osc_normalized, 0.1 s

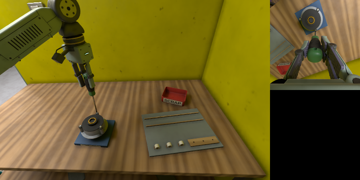R 699 167 250, 0 0 -100, 21 98 0, 31. Base. Camera 359 -165 511, 75 30 -58, 33 -94 -6

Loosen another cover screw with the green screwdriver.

[0.003, 0.000, -0.012, 0.000, 0.000, 0.000, 0.64, 0.000, 0.000, 0.000]
